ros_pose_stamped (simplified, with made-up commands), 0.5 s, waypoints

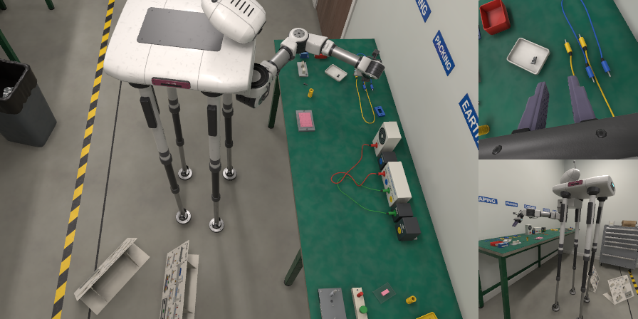R 750 321 964, -1 64 -76, 100 3 1, 26. Base. Camera 285 -1085 2375, -4 51 -86, 99 12 3
pose: {position: {x: 0.7501, y: 0.3206, z: 0.9637}, orientation: {x: -0.655, y: -0.673, z: -0.241, w: 0.244}}
gripper: {position: 0.0261}
base: {forward: 0.0000, left: 0.0000, turn_left: 0.000}

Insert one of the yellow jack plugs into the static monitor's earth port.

pose: {position: {x: 0.7500, y: 0.3200, z: 0.9639}, orientation: {x: -0.655, y: -0.673, z: -0.242, w: 0.244}}
base: {forward: 0.0383, left: 0.0175, turn_left: 0.137}
